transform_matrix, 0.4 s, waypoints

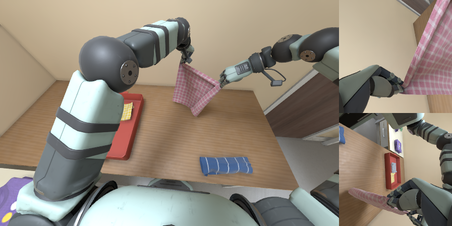R 519 -184 316, 44 19 -88, -39 92 0, 0, tips 15 35 105, 21 42 105, 4 32 102, -8 36 46. L 676 -15 316, 25 28 -93, -74 68 0, 0, tips 14 -34 105, 22 -40 105, 6 -39 106, -8 -36 47. Base. Head 5 55. Camera 127 4 638, 57 5 -82, 9 -100 0
right matrix: -0.808 -0.390 0.441 0.519 -0.342 0.921 0.188 -0.184 -0.480 0.001 -0.878 0.316; gripper: 0.000; thumb: 0.015 0.035 0.105; index: 0.021 0.042 0.105; middle: 0.004 0.032 0.102; ring: -0.008 0.036 0.046
left matrix: -0.628 -0.736 0.254 0.676 -0.682 0.677 0.277 -0.015 -0.376 0.001 -0.927 0.316; gripper: 0.000; thumb: 0.014 -0.034 0.105; index: 0.022 -0.040 0.105; middle: 0.006 -0.039 0.106; ring: -0.008 -0.036 0.047
base: 0.000 0.000 0.000
head: 0.088 0.961

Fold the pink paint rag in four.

right matrix: -0.810 -0.388 0.439 0.518 -0.340 0.922 0.187 -0.185 -0.477 0.002 -0.879 0.316; thumb: 0.015 0.056 0.095; index: 0.016 0.029 0.100; middle: 0.004 0.028 0.100; ring: -0.008 0.036 0.047
left matrix: -0.628 -0.736 0.252 0.677 -0.683 0.677 0.275 -0.014 -0.373 0.001 -0.928 0.316; thumb: 0.015 -0.057 0.095; index: 0.017 -0.030 0.100; middle: 0.003 -0.029 0.099
